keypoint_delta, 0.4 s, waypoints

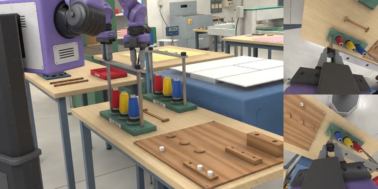R -29 256 1478, 0 100 0, -93 0 35, 25. L -178 255 1748, 0 100 0, 65 0 -76, 24. Base. Camera 534, -1 25 97, 100 6 0

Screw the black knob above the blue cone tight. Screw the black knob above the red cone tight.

R500500500518500493482500507 L500500500513500483487500517 B500500500
